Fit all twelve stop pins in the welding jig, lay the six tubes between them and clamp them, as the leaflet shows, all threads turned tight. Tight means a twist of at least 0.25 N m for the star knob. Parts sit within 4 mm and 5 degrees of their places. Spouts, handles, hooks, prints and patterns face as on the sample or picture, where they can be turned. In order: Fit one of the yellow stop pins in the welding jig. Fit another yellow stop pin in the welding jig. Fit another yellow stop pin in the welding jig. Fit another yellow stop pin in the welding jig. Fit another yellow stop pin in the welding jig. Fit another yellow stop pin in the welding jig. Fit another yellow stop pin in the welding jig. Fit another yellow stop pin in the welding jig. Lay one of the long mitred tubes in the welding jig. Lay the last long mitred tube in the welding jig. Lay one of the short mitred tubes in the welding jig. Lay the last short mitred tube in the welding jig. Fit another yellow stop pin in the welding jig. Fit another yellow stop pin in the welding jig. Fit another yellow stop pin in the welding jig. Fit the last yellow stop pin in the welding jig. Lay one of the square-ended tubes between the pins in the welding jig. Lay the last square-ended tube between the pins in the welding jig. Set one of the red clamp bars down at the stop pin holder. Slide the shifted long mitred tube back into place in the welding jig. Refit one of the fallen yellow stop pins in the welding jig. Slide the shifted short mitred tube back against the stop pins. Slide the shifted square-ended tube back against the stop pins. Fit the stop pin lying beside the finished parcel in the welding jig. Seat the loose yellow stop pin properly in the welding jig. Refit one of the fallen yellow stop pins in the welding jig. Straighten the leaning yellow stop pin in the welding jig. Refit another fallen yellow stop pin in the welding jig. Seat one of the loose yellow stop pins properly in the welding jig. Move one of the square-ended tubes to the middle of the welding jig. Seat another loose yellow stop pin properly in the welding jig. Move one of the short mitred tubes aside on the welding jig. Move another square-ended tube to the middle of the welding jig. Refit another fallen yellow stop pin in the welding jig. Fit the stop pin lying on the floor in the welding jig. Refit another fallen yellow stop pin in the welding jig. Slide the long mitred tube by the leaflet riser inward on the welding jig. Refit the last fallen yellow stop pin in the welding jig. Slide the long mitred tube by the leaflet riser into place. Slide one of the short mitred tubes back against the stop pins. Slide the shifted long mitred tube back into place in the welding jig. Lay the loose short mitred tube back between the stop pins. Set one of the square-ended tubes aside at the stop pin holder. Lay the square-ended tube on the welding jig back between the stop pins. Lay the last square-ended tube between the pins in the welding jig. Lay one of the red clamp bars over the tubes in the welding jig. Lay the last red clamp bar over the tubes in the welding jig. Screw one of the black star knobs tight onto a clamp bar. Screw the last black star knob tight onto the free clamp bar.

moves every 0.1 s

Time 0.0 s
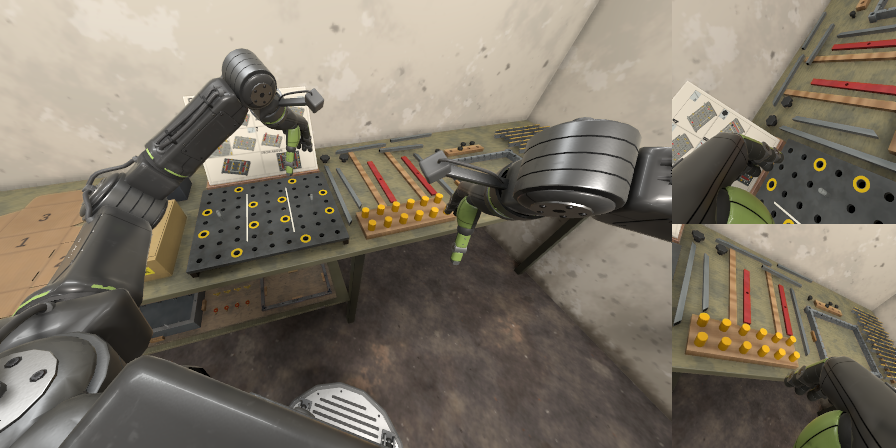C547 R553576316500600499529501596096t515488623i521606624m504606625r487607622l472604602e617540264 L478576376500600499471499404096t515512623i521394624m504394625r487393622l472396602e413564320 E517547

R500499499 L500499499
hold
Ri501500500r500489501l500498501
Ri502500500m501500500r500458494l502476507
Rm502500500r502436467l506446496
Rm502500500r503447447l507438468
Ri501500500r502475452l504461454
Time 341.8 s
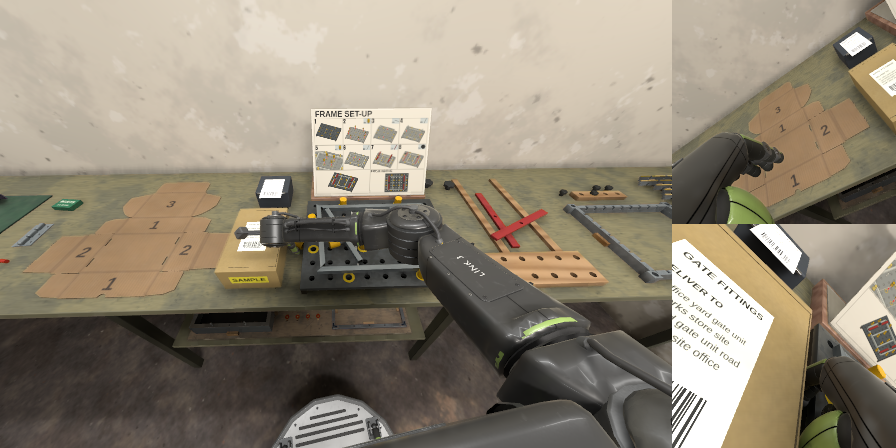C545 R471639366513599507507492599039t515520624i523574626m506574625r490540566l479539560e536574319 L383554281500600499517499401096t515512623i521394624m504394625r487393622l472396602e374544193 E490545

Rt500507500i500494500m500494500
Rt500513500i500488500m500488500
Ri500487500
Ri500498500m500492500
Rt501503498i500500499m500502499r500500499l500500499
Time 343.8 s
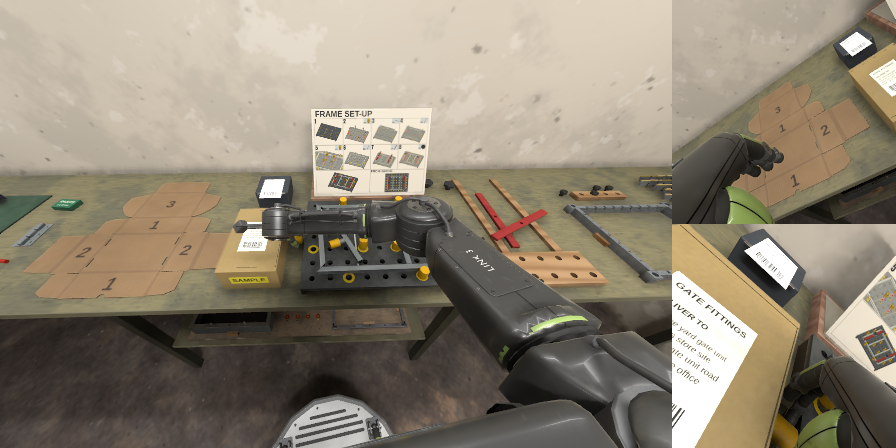C545 R470632366508599507502493600020t514529624i524565625m506564624r490542556l478541551e540571320 L383554281500600499517499401096t515512623i521394624m504394625r487393622l472396602e374544193 E490545

R501483500498497502500t501513496i499493498m500495498e506491503
R502484500498497502500t502513496i499492498m500494498
R501485499498497501500t502513497
R502488499498497501500
R501492499
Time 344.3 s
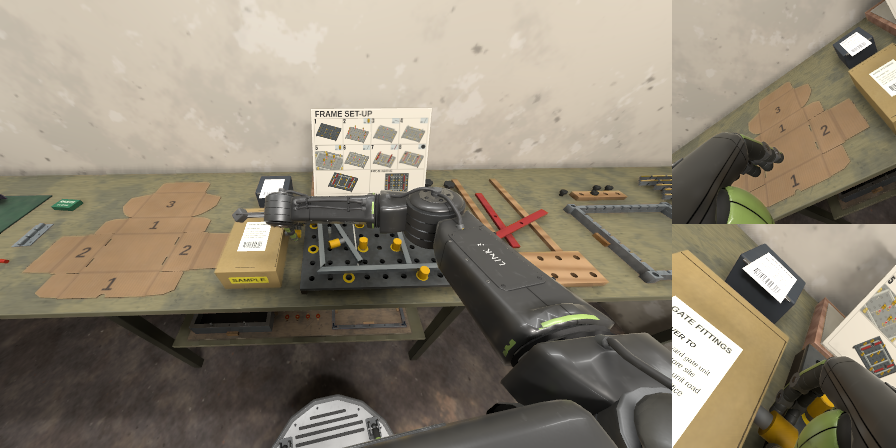C545 R470626366506600503497497600020t514529624i524564625m507564624r490543556l478542551e544567321 L383554281500600499517499401096t515512623i521394624m504394625r487393622l472396602e374544193 E490545

hold
hold
hold
R502491499
R502484499
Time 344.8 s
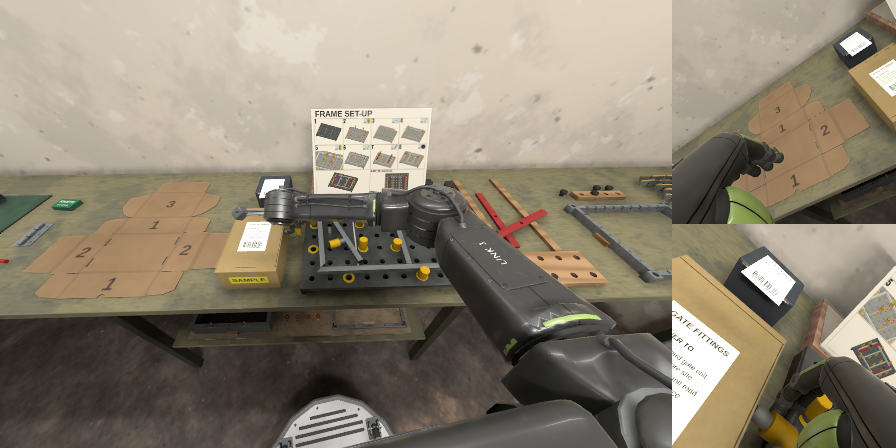C545 R471623366505600503497497600020t514529624i524564625m507564624r490543556l478542551e544566321 L383554281500600499517499401096t515512623i521394624m504394625r487393622l472396602e374544193 E490545

R503478500
R505478500
R513480500500499500500
R524484500500498500500e524490503
R534491501500497500500e534493502
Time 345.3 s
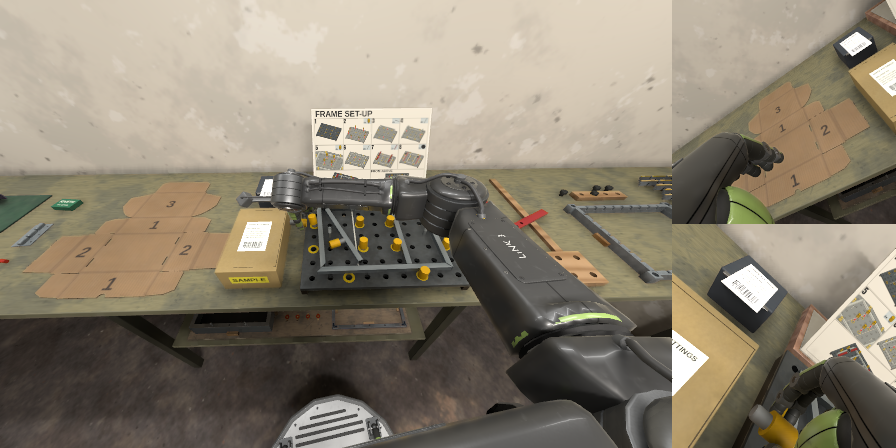C545 R478614366505600504495497600020t514529624i524564625m507564624r490543556l478542551e550562323 L383554281501600499517499401096t515512623i521394624m504394625r487393622l472396602e374544193 E490545

R541496501500497500500e540496500
R543499501499497500500e543499497
R543499501499497500500e542497495
R542499501500496500500
R542499501500496500500
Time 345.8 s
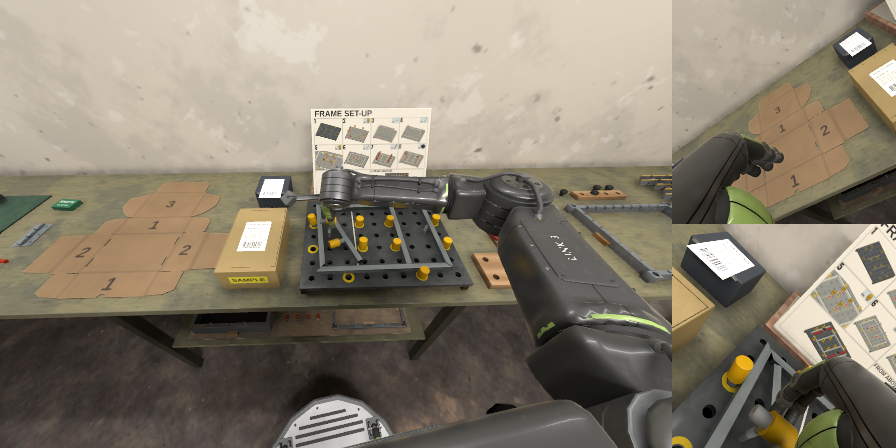C545 R497614367505600504489497599020t514529624i524564625m507564624r490543556l478542551e573560321 L383554281500600499517499401096t515512623i521394624m504394625r487393622l472396602e374544193 E490545

R542498501500496500500
R543498501500497500500
R543499501500497500500
R541500502500496500500e534497483
R535505501e529497484
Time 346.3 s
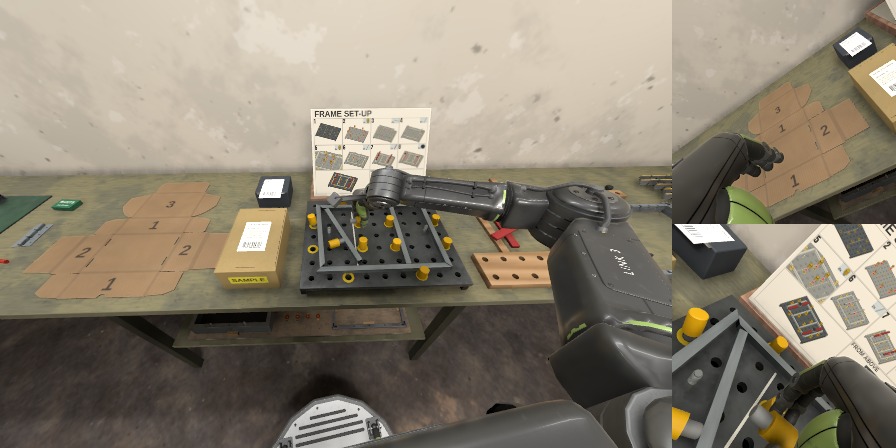C545 R521615368505600504482497598020t514529624i524564625m507564624r490543556l478542551e593560312 L382554281501600499517499401096t515512623i521394624m504394625r487393622l472396602e374544193 E490545

R528510501500498500500
R516517500
R506519500
R501520499
R500516499
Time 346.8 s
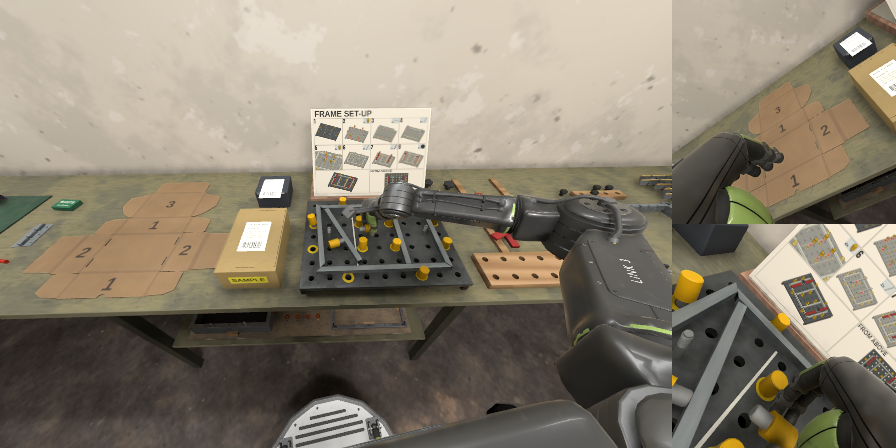C545 R527624368505600504481497598020t514529624i524564625m507564624r490543556l478542551e598563309 L382554281500600499517499401096t515512623i521394624m504394625r487393622l472396602e374544193 E490545

R500509499
hold
hold
hold
R501500499500501499500
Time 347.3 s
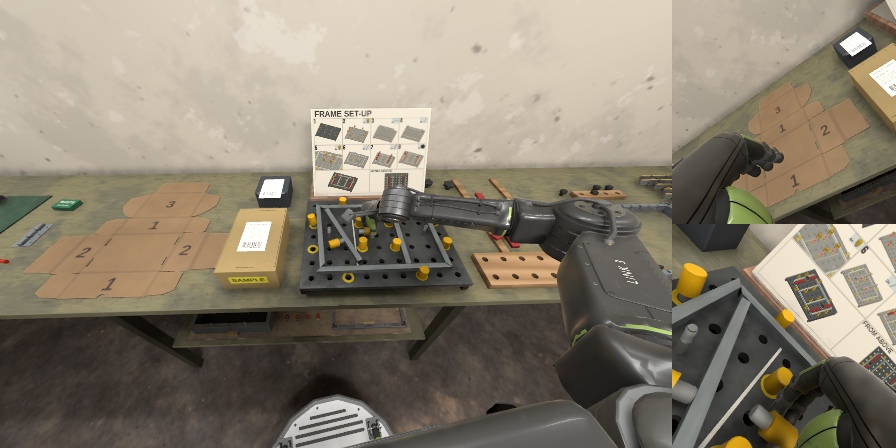C545 R527626368505600504481497598020t514529624i524564625m507564624r490543556l478542551e598564309 L382554281500600499517499401096t515512623i521394624m504394625r487393622l472396602e374544193 E490545

R501502499501503497500
R501504498501504496500
R501505498500505495500
R501504499500503496500
R500503499
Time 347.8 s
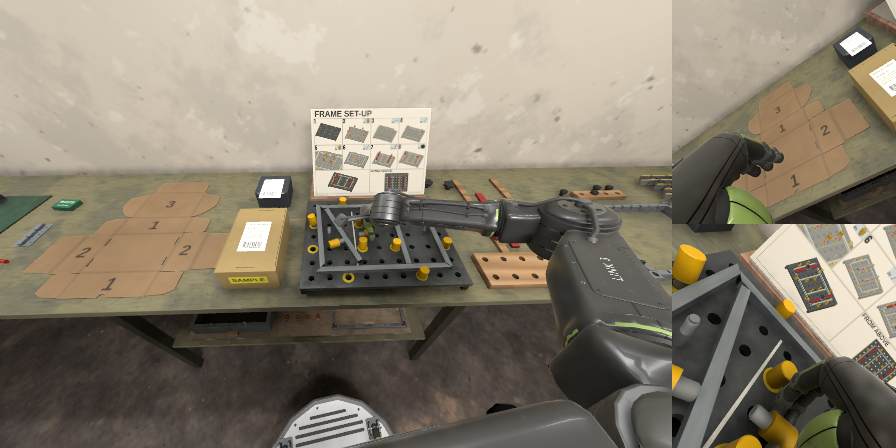C545 R527628368512599504487498599020t514529624i524564625m507564624r490543556l478542551e594565311 L382554281500600499517499401096t515512623i521394624m504394625r487393622l472396602e374544193 E490545

hold
R501500499501501500500
hold
R501499499500500500500
hold
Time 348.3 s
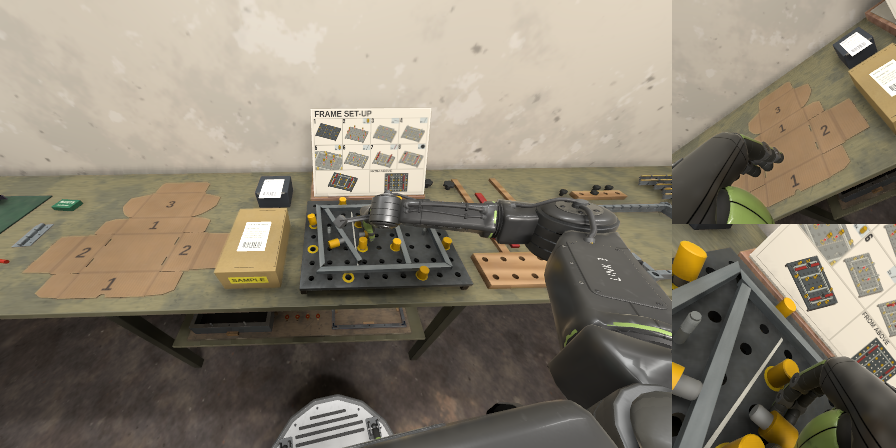C545 R527629368513599504487497599020t514529624i524564625m507564624r490543556l478542551e594566311 L382554281500600499517499401096t515512623i521394624m504394625r487393622l472396602e374544193 E490545

hold
Rt502510497i499494498m500496499
Rt501504500i500498500m500499500
Rt500499500i500501500m500501500
Rt500497500i500503500m500503500
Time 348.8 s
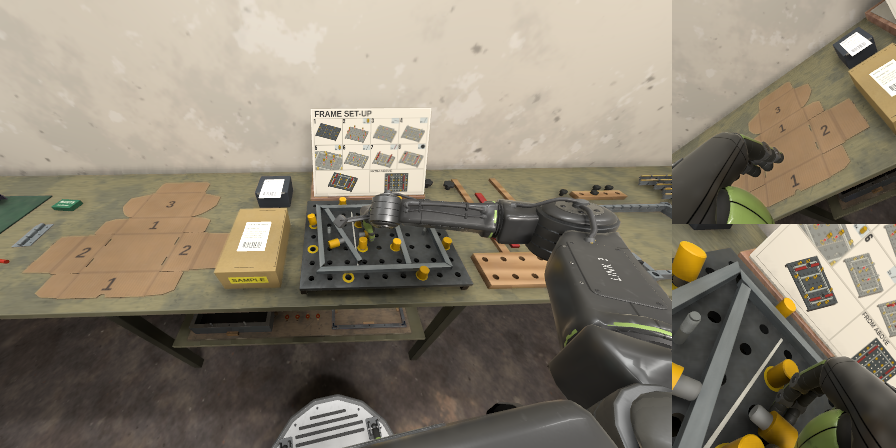C545 R527629368513599504487497599023t514528625i524565625m507565625r490543556l478542551e594566311 L382554281500600499517499401096t515512623i521394624m504394625r487393622l472396602e374544193 E490545

Rt500495500i500505500m500505500
Rt501493500i500507500m500507500r500498504l500499504
Rt501495500i500505500m500504500r500499504l500499503
Rt501498500r500498507l501498506
R501499499l500499503
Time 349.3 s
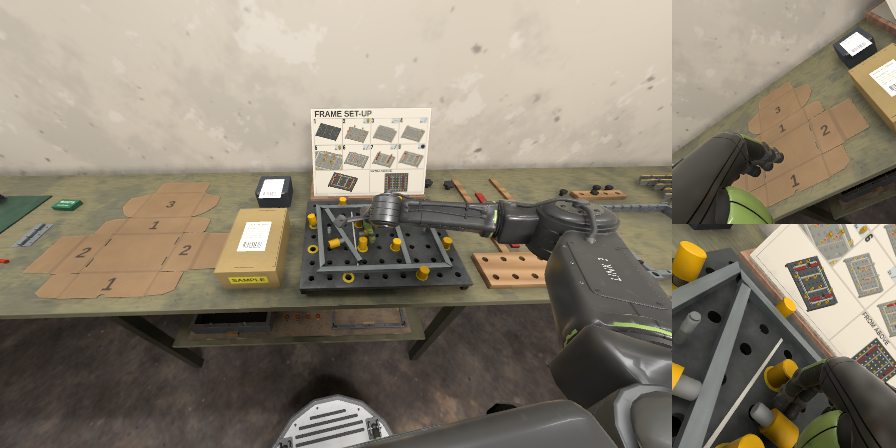C545 R527629368513599504487497599035t515522624i524572625m507571625r490541562l479540555e594566311 L382554281500600499517499401096t515512623i521394624m504394625r487393622l472396602e374544193 E490545

R501498499500500503500r500500504l500500503
R502497499499500505500r500500502l500500502
R504497499498500510500r500500502
R504498499498500514500l500500502
R505499500497501516500r500500502l500500501e519499487
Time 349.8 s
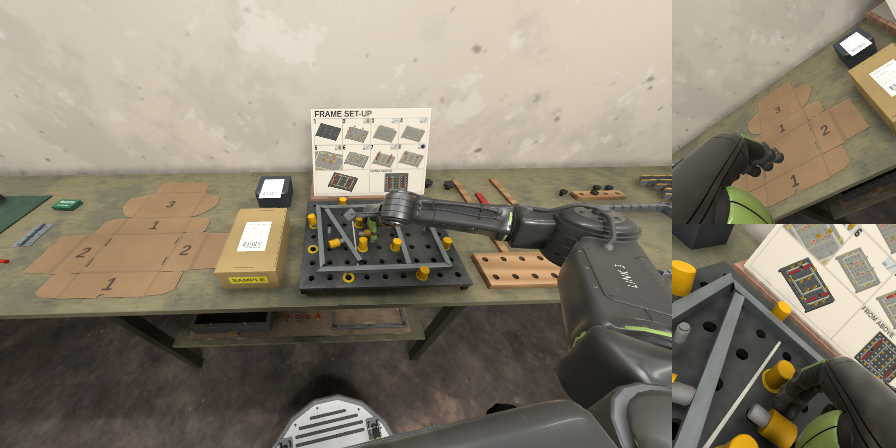C545 R527629368496600502488498599035t515522624i524572625m507571625r490541565l478540559e599567308 L382554281500600499517499401096t515512623i521394624m504394625r487393622l472396602e374544193 E490545

R505498500497501517500l501500501
R504498500497500518500m500501500
R504499499497500518500
R505500500498500518500
R505500500498500518500
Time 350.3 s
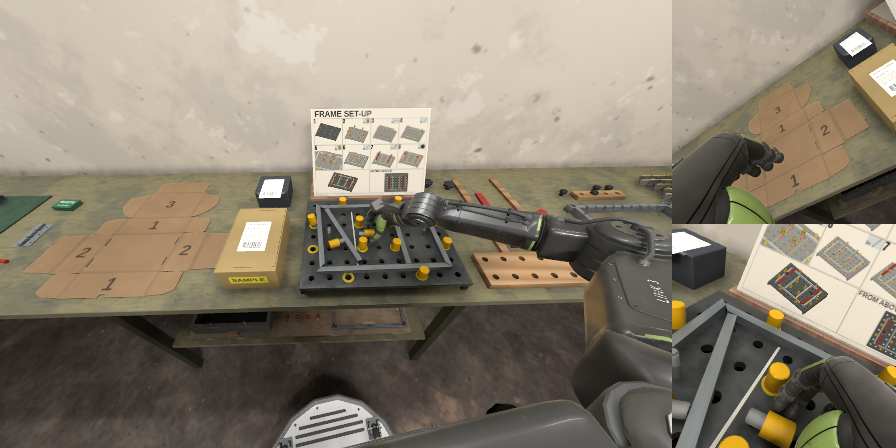C545 R528628368465593497489499599035t515522624i524572625m507572625r490541566l479539559e607568300 L382554281500600499517499401096t515512623i521394624m504394625r487393622l472396602e373544193 E490545

R504500500497501518500
R504500500497501517500
R504500500498500517500
R504500499498500516500
R503500499498500512500
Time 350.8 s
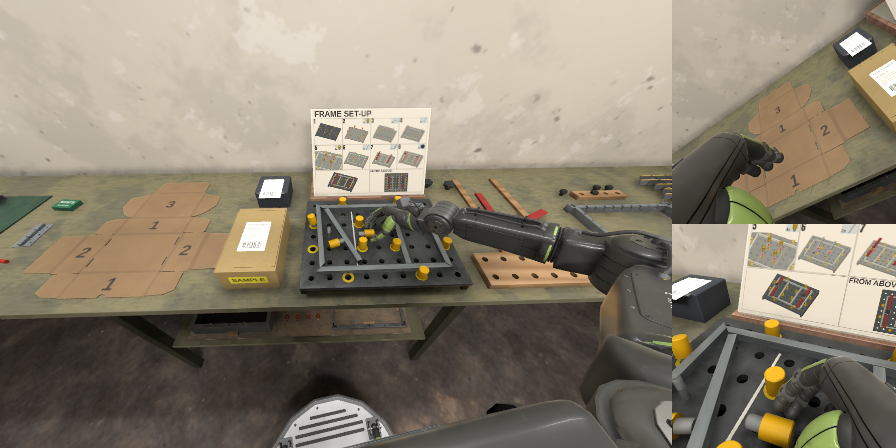C545 R528628368438578493490500599035t515522624i524572625m507572625r490541566l479539559e612570295 L382554281500600499517499401096t515512623i521394624m504394625r487393622l472396602e373544193 E490545

R502500500499500507500
R501499500500500504500
hold
hold
hold
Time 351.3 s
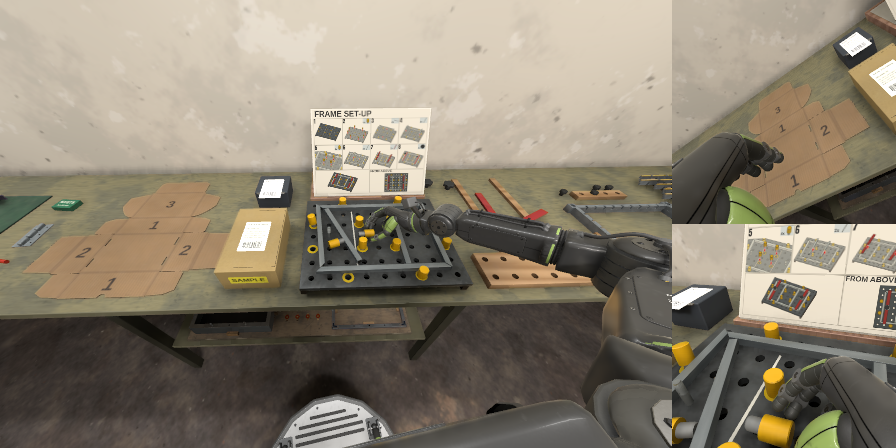C545 R529628368434575493490500599035t515522624i524572625m507572625r490541566l479539559e613570294 L382554281500600499517499401096t515512623i521394624m504394625r487393622l472396602e373544193 E490545

hold
R500500499
R499500499
hold
hold
hold
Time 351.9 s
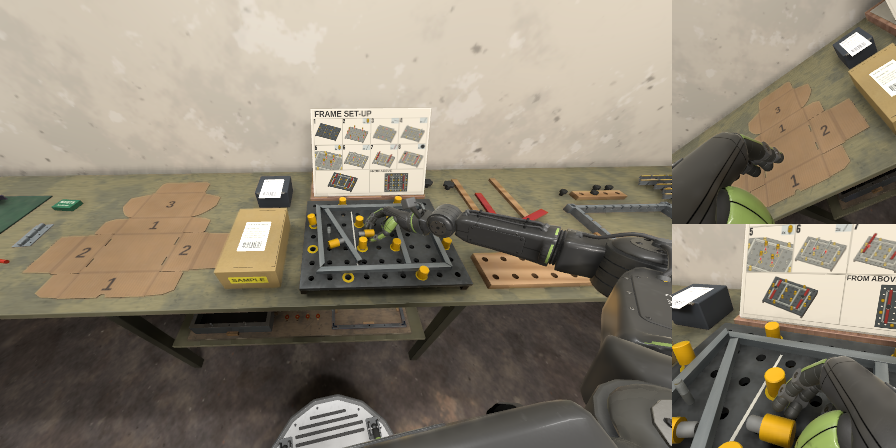C545 R528628368434575493490500599035t515522624i524572625m507572625r490541566l479539559e613570294 L382554281500600499517499401096t515512623i521394624m504394625r487393622l472396602e373544193 E490545

R501500500500501500500
R501501500500502500500
R501502500500503500500
R501502501
R501501501500501500500
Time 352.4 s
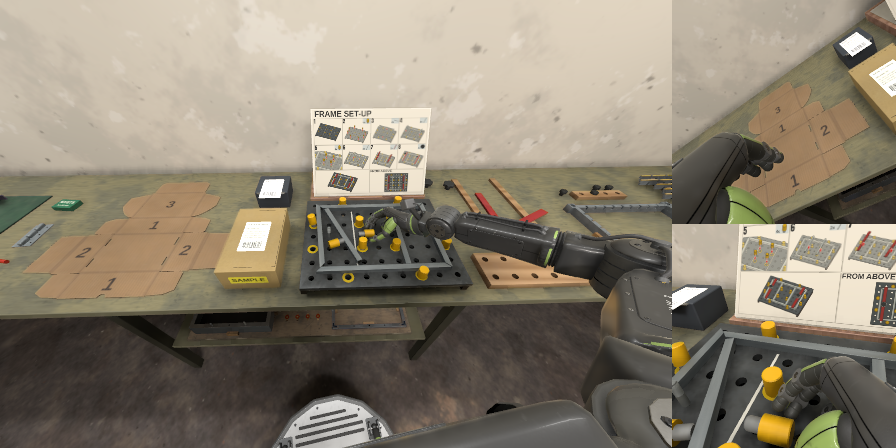C545 R528629369434575495493500600035t515522624i524572625m507572625r490541566l479539559e613571294 L382554281500600499517499401096t515512623i521394624m504394625r487393622l472396602e373544193 E490545

Rm499500501
hold
hold
Rt500512500i500488500m500490501
R501501499m500489501
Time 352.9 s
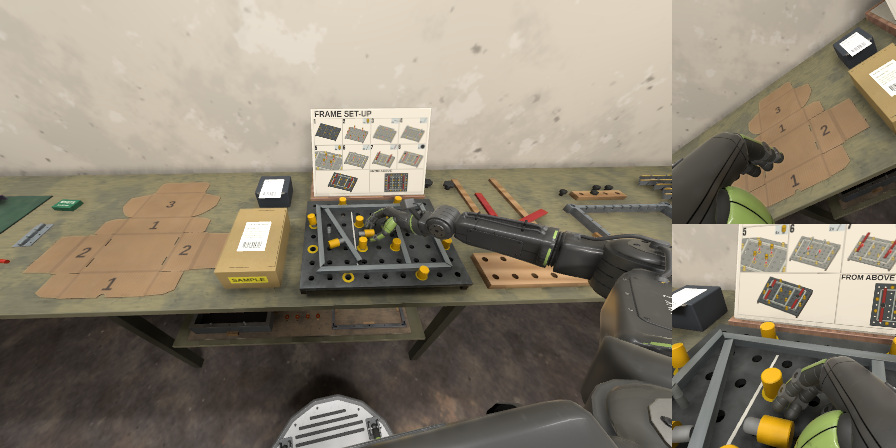C545 R528629369434575496493500600034t515522625i524572625m506571625r490541566l479539559e613571294 L382554281500600499517499401096t515512623i521394624m504394625r487393622l472396602e373544193 E490545

Rt500508500i500491500m500492500
Rt500505498i499499499m499498498r500500499
Rt501512496i499498498m499495497r500500497l500500498
Rt502518494i498495497m499492496
R501499499t502516495i499493498r500500497l500500497
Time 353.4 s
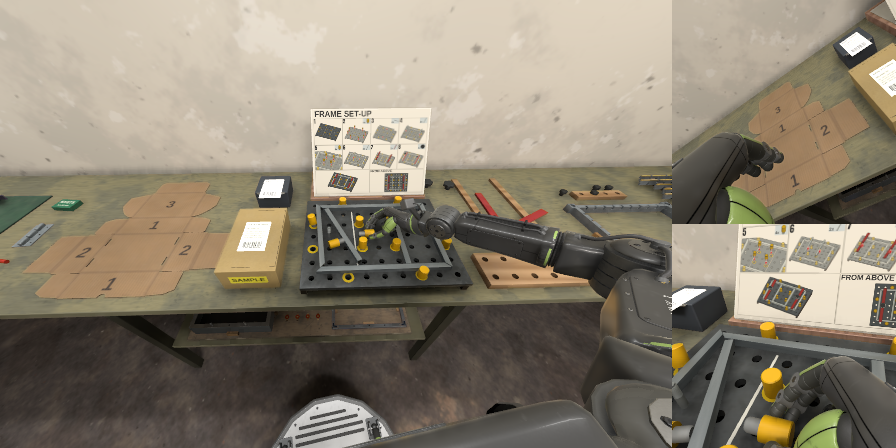C545 R528629369434575496493500600019t515530624i524564625m507565625r490541565l479540558e613571294 L382554281500600499517499401096t515512623i521394624m504394625r487393622l472396602e373544193 E490545

R501496499i499492498m499491497r500500497e501496500
R501493499l501501498e501494501
R500490500t500510497i499495499m500494498r500500497l501501498
R500492499r500500497l500501498
R501494500l500500498
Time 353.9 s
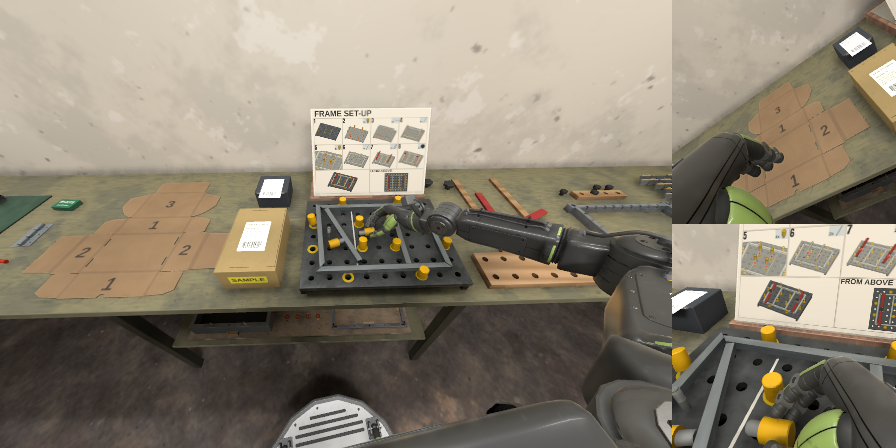C545 R528626369434575495493501600018t515531624i524563625m506565625r490541560l479541554e613569294 L382554281500600499517499401096t515512623i521394624m504394625r487393622l472396602e373544193 E490545

R501497499t501512497i499495499m500493498r500501497l500500498
Rt501514496i499495498m500492497l500501498
Rt501516495i499494498m500491496
R501495500t501515495r499501498l500501498
R500488500
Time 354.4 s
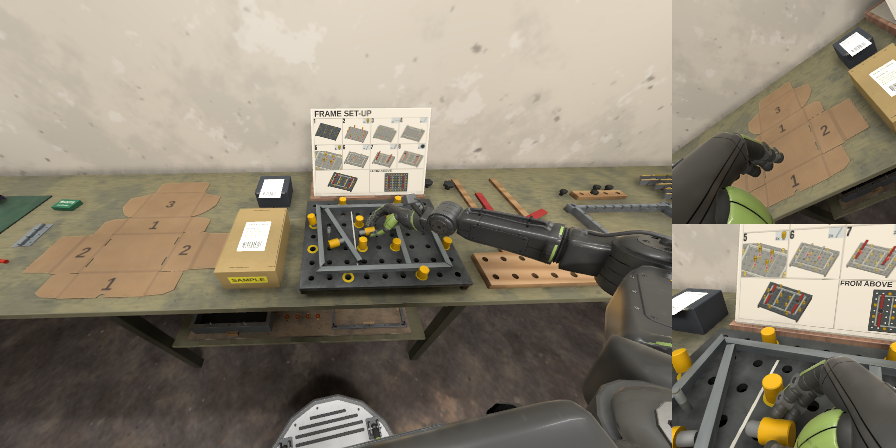C545 R529625369434575495493501600018t515531624i523563625m507565625r490542557l478542552e613569294 L382554281500600499517499401096t515512623i521394624m504394625r487393622l472396602e373544193 E490545

R500480499r499501499
R501475499
R500474498500498498500
R497476494500494494500
R495482492501490491500
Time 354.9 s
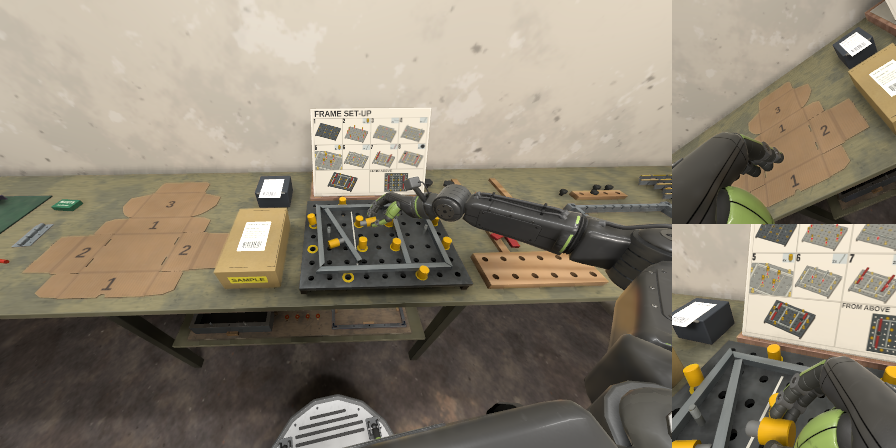C545 R528614368437578493490501599018t515531624i523563625m507565625r490542556l478542551e614564294 L382554281500600499517499401096t515512623i521394624m504394625r487393622l472396602e373544193 E490545

R493489490502487489500
R492494488503485489500
R492497488503485489500
R493498488504485488500
R493498488504485488500
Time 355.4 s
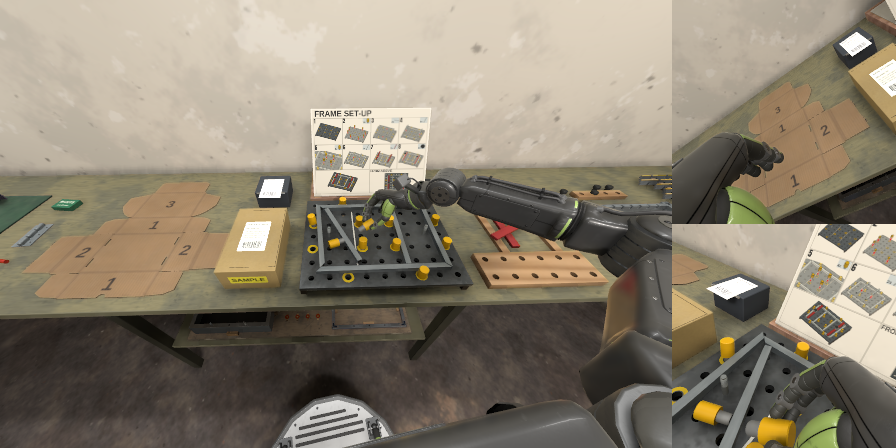C545 R525611362458589483464501593018t515531624i523563625m507565625r490542556l478542551e612561297 L382554281500600499517499401096t515512623i521394624m504394625r487393622l472396602e373544193 E490545

R493498488505486489500e494493507
R493498487506486490500e495492506
R492497487507485490500
R493498486507485490500
R493498486507485490500
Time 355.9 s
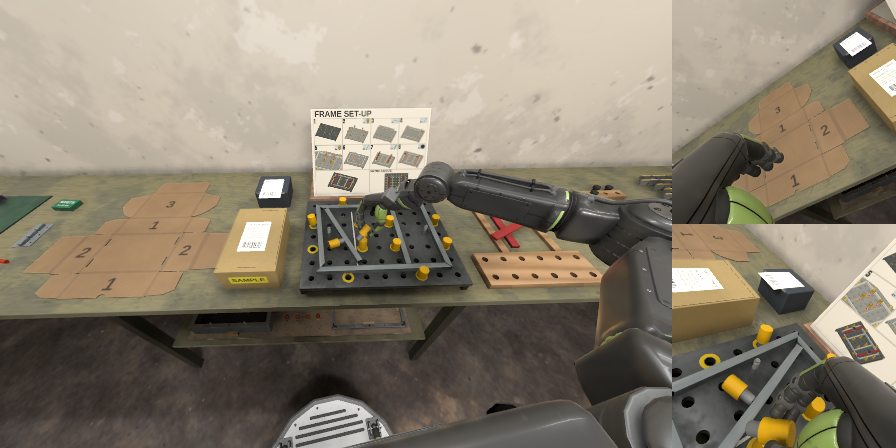C545 R521611355481597486440500580018t515531624i523563625m507565625r490542556l478542551e609558301 L382554281500600499517499401096t515512623i521394624m504394625r487393622l472396602e373544193 E490545

R493499487508486490500
R493498486508486491500
R493498486508486492500
R494498486509485492500
R494499486510485493500
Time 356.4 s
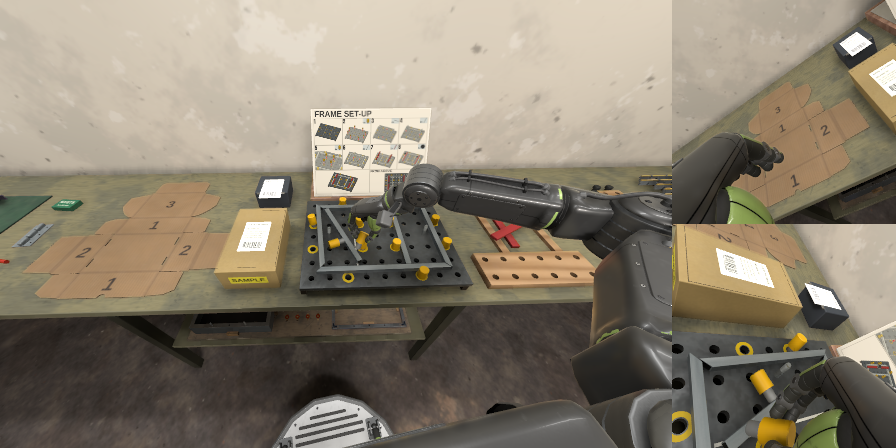C545 R518611349500600499421501562018t515531624i523563625m507565625r490542556l478542551e607557303 L382554281500600499517499401096t515512623i521394624m504394625r487393622l472396602e374544193 E490545

R494499485510485494500
R494499485510485494500
R494499485511486494500
R495499486511486495500e501496500
R495499486511486496500
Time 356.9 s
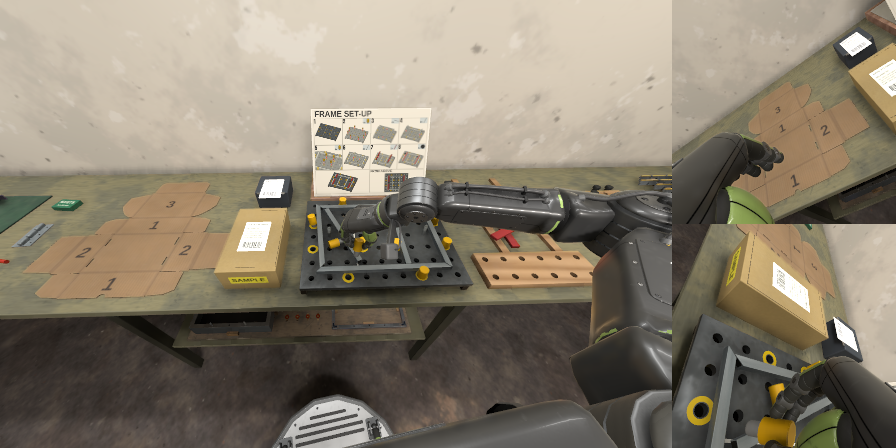C545 R515611342509598520408501538018t515531624i523563625m507565625r490542556l478542551e606556303 L382554281500600499517499401096t515512623i521394624m504394625r487393622l472396602e373544193 E490545

R495499486511486496500
R495500485511485497500
R496500485512485498500t500515496i500495499
R496500485512486498500
R496500485512486499500
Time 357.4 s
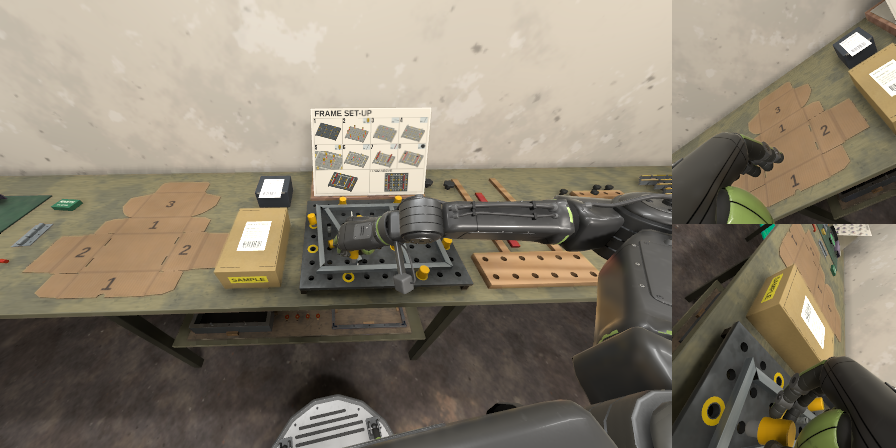C545 R512611336506590543401501512018t515531624i524563625m507565625r490542556l478542551e607557302 L382554281500600499517499401096t515512623i521394624m504394625r487393622l472396602e373544194 E490545

R496501486512485499500
R497502486512485500500
R497507488510488501500
R498516492506492501500
R500520496503496500500
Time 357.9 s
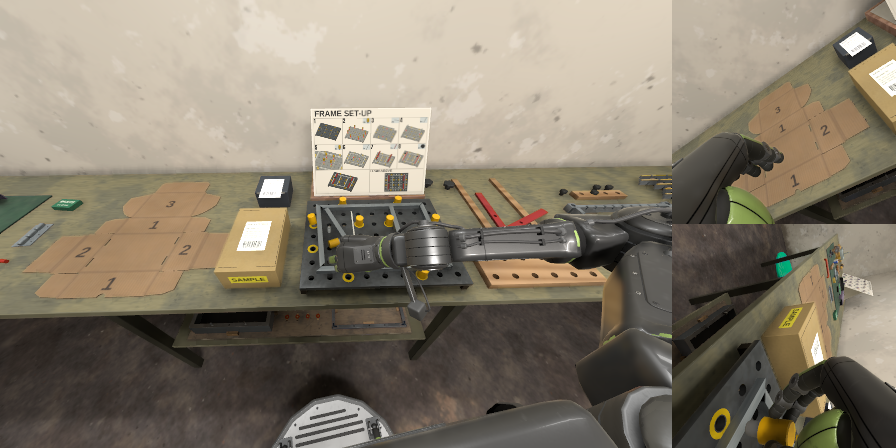C545 R509614330494581559401501490018t515531624i524563625m507565625r490542556l478542551e610561300 L382554281500600499517499401096t515512623i521394624m504394625r487393622l472396602e373544194 E490545

R501519499
R501513500
R501506500
hold
hold
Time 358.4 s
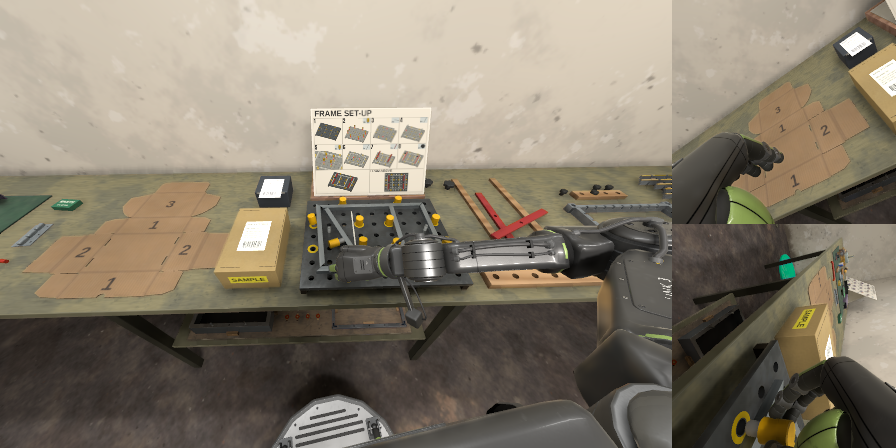C545 R509621330494580560401501488018t515531624i524563625m507565625r490542556l478542551e610565299 L382554281500600499517499401096t515512623i521394624m504394625r487393622l472396602e373544194 E490545

hold
hold
hold
R501498500
hold
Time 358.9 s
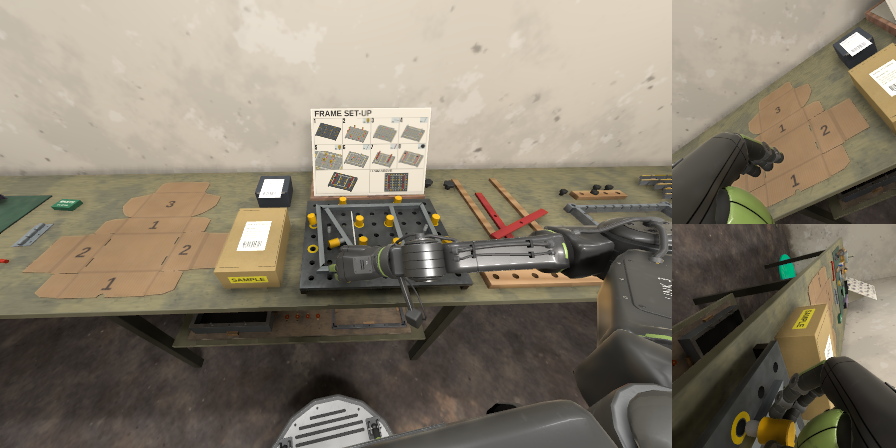C545 R509620330494580559401501488018t515531624i524563625m507565625r490542556l478542551e610564299 L382554281500600499517499401096t515512623i521394624m504394625r487393622l472396602e373544194 E490545

hold
R501499500
hold
R501500500
R501502501
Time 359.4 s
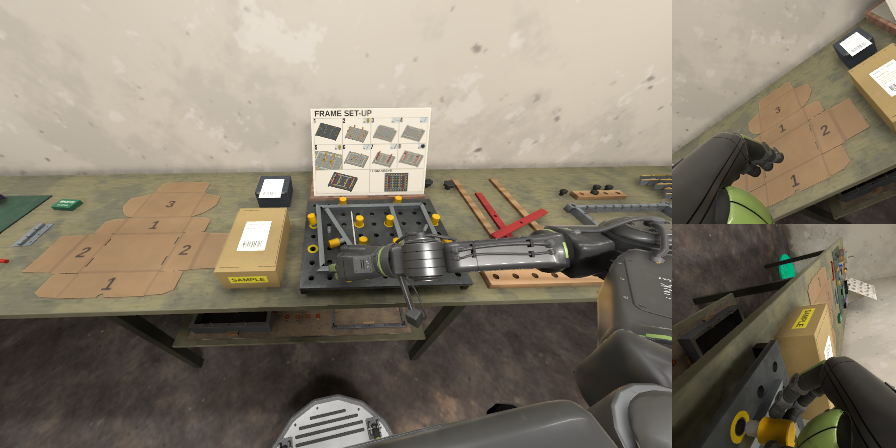C545 R509620330494580560401501488018t515531624i524563625m507565625r490542556l478542551e610564299 L382554281500600499517499401096t515512623i521394624m504394625r487393622l472396602e373544194 E490545

R500505502
R500506501
R500506500
R501508500e499503500
R501509500e500503500
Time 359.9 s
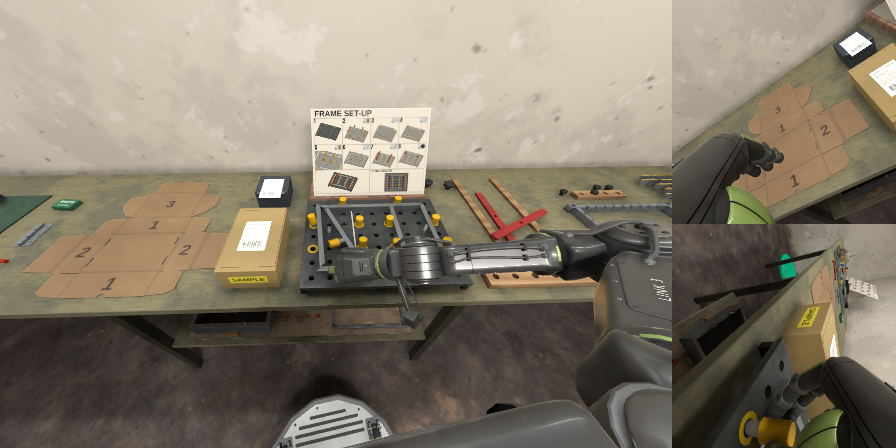C545 R509624331494580560401501488018t514531624i524562625m507565625r490542556l478542551e609566299 L382554281500600499517499401096t515512623i521394624m504394625r487393622l472396602e373544194 E490545

R502511500e499504500
R501513501
R501510502t504516495m499491497
R501507503
hold
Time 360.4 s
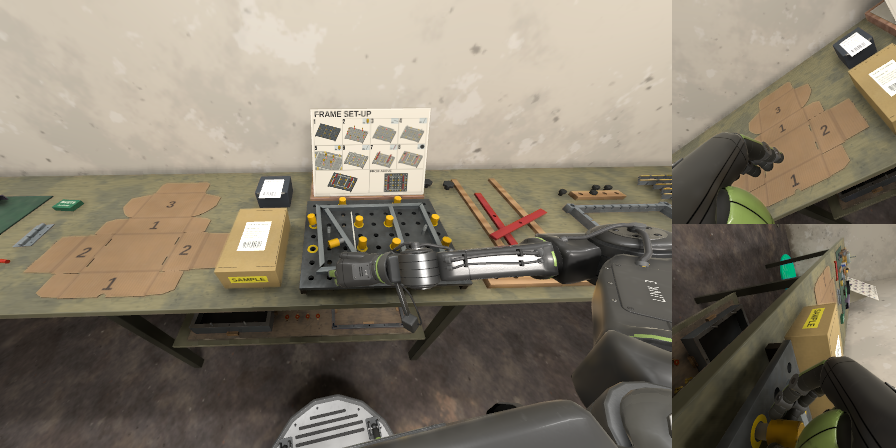C545 R509627331493580560401501488018t512530624i524562625m506564624r490542556l478542551e609568300 L382554281500600499517499401096t515512623i521394624m504394625r487393622l472396602e373544194 E490545

hold
R501501503
R501497503
R501492502
R501488502
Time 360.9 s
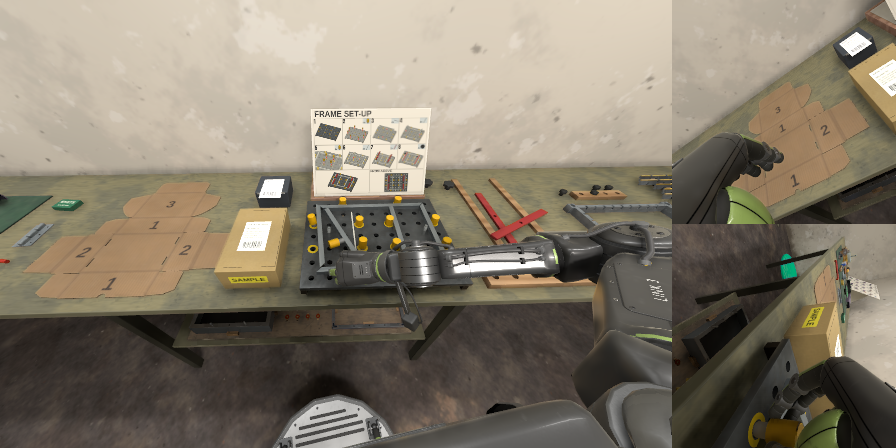C545 R509625330494580559401501488018t515531624i524563625m506565625r490542556l478542551e609567300 L382554281500600499517499401096t515512623i521394624m504394625r487393622l472396602e373544193 E490545

R501487500
R501489499
hold
hold
hold
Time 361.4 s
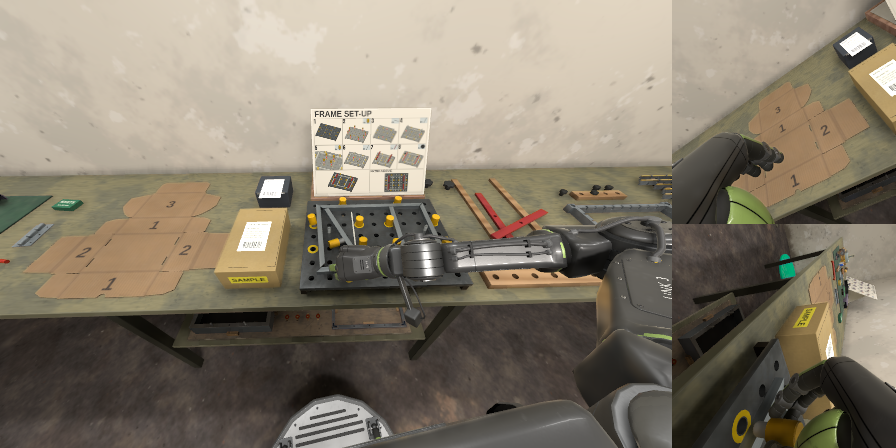C545 R509621331494580560401501488018t515531624i524563625m506565625r490542556l478542551e609564300 L382554281500600499517499401096t515512623i521394624m504394625r487393622l472396602e373544193 E490545

hold
R501503499
R502506497
R502508497i498494498m500492497
R502507498
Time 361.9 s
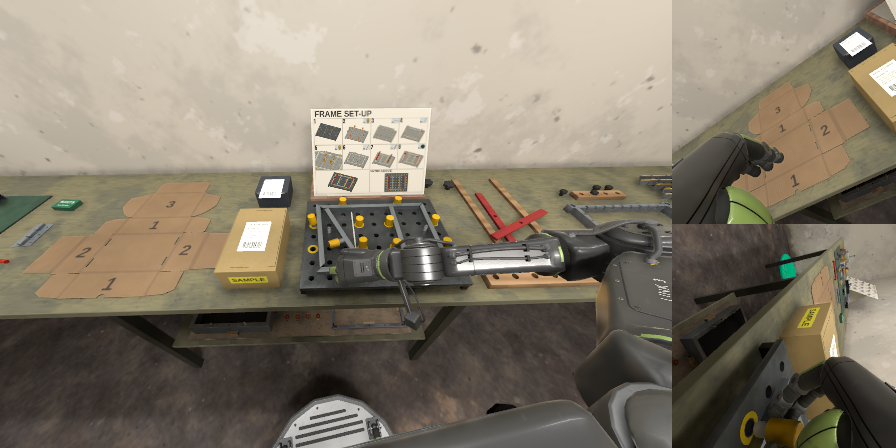C545 R510624330494580559401501488018t515531624i524563625m506565625r490542556l478542551e609566299 L382554281500600499517499401096t515512623i521394624m504394625r487393622l472396602e373544193 E490545

R501509500
R501510500
R501510499
R501511500
R501509502
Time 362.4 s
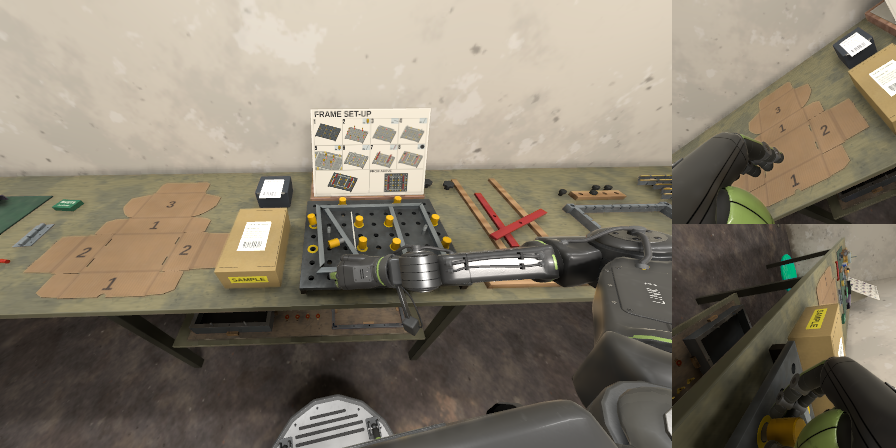C545 R509628330494580560401501488017t515531624i523563625m506565625r490542556l478542551e609569299 L382554281500600499517499401096t515512623i521394624m504394625r487393622l472396602e373544194 E490545

R501506503
hold
hold
hold
hold
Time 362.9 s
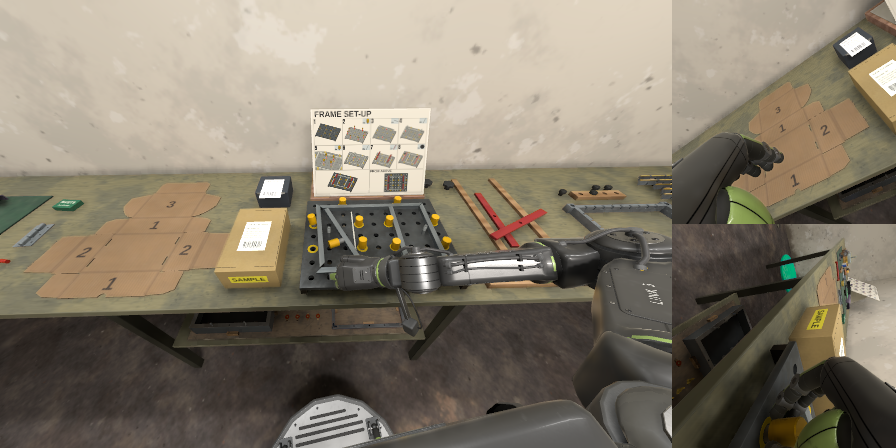C545 R509629330493580560401501488017t514531624i523562625m506564625r490542556l478542551e609569299 L382554281500600499517499401096t515512623i521394624m504394625r487393622l472396602e373544194 E490545

R501501504
R501497504
R501492503
R501488502
R501487501
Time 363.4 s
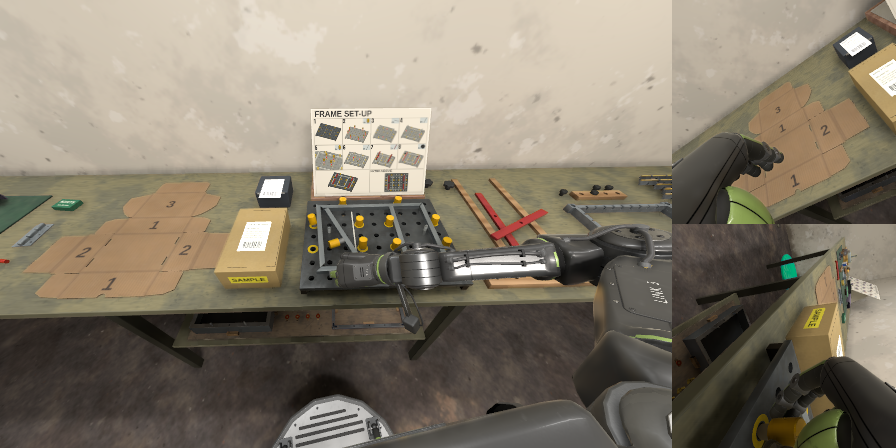C545 R510626330494580559401501488018t516531624i523563625m506565625r490542556l478542551e609567299 L382554281500600499517499401096t515512623i521394624m504394625r487393622l472396602e374544193 E490545

R501489500
hold
R501497500
hold
Rt499515495
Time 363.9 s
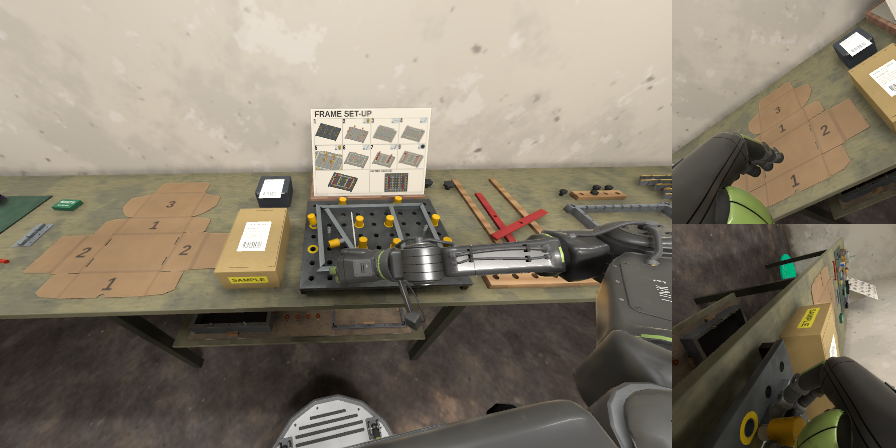C545 R510623330494580560401501488018t516531624i523563625m506565625r490542556l478542551e610566299 L382554281500600499517499401096t515512623i521394624m504394625r487393622l472396602e373544193 E490545

hold
R501499500498500500500
R501500501494500499500
R500501503489500498500e494485509
R500502503486500498500
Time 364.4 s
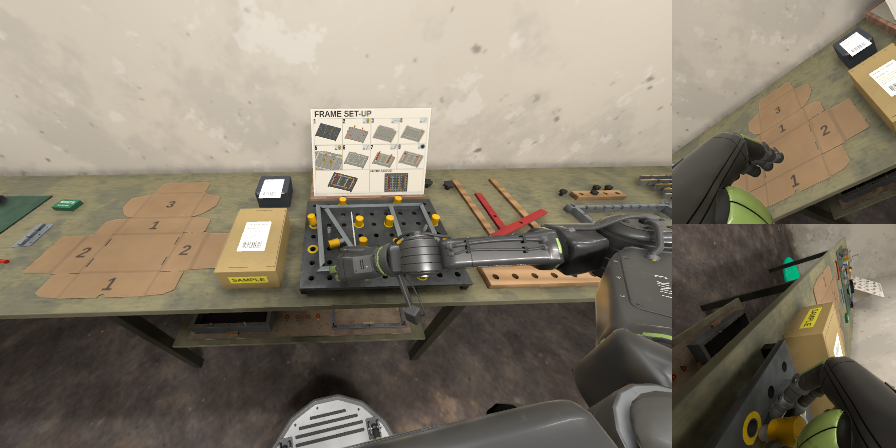C545 R510624330495584555401502488018t515531624i523563625m506565625r490542556l478542551e608563301 L382554281500600499517499401096t515512623i521394624m504394625r487393622l472396602e373544193 E490545

R500502503488500498500
R500504502492500498500
R500506500
R501509500499500500500
R502511499
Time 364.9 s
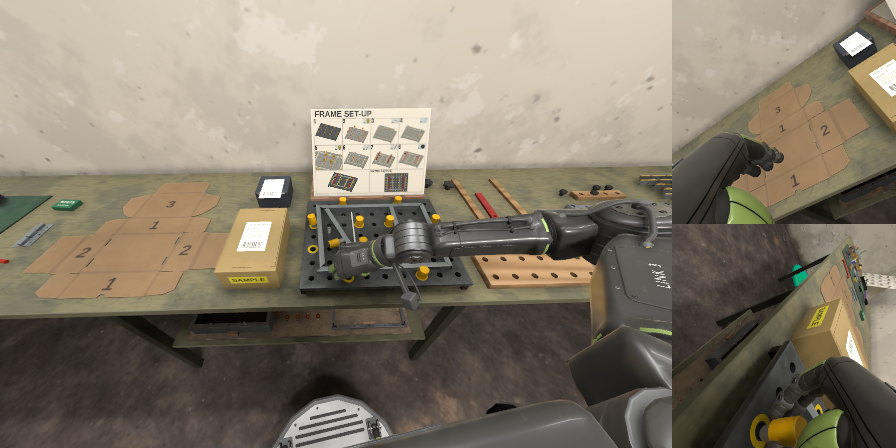C545 R509627331497591541401502488017t514531624i523562625m506565625r490542556l478542551e606560304 L382554281500600499517499401096t515512623i521394624m504394625r487393622l472396602e374544193 E490545

R502514500
R502511501
R502507501i500498500m499492498
Rt501508498m499492498
hold
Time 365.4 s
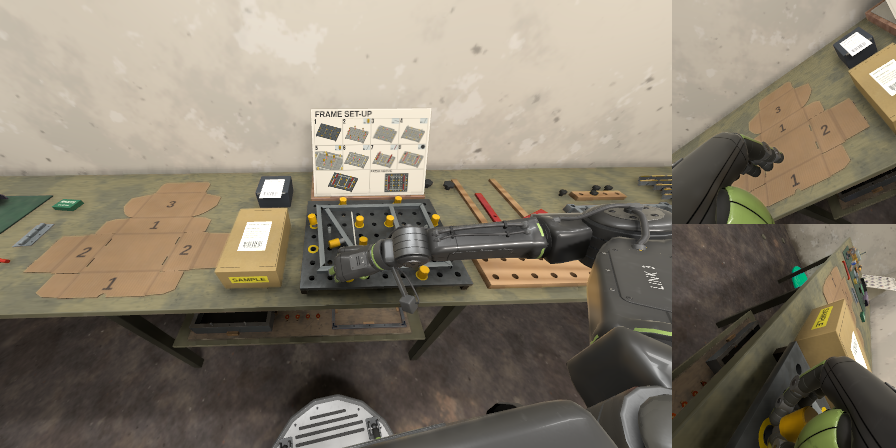C545 R509629331496591541401501488007t514538622i522557623m506562625r490542556l478542551e606562304 L382554281501600499517499401096t515512623i521394624m504394625r487393622l472396602e374544194 E490545

R504505501i501500501m500492497
R504502502t500510497i501499501m500491497
R504498502
R503494501
R502489500t499510497i500497499m500489496
